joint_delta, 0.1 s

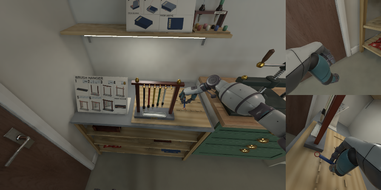R joints 55 53 -50 76 103 -63 -66, 711 -360 889, 3 9 -100, 35 93 9, 7, tips 21 43 153, 30 71 154, 6 71 154. L joints -6 24 -43 67 -42 -61 155, 215 324 365, 25 1 -97, -25 -97 -7, 40, tips 21 -27 153, 30 -88 154, 6 -88 155. Torso joints 554. Base. Camera 130 -3 1538, 72 -2 -70, -3 -100 0

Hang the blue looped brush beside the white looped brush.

R428553549574570605570493t501512497i500492497m500495498 L501500500502500499499499t500500500i500500500m500500500 T499 B500500500
